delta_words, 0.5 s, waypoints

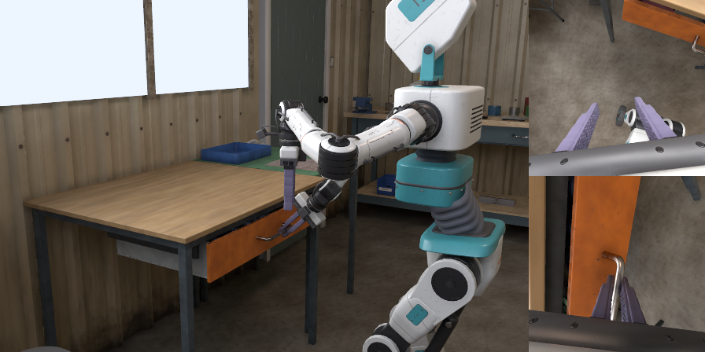R 74 625 1849, -60 71 37, 60 71 -37, 14. L 72 396 1435, -1 100 0, 12 0 99, 70. Base. Camera 1303, 0 22 98, 100 0 0

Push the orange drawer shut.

R left 18 up 3 away 11 tipleft 1 close 14 L left 1 tipaway 0 B500500500
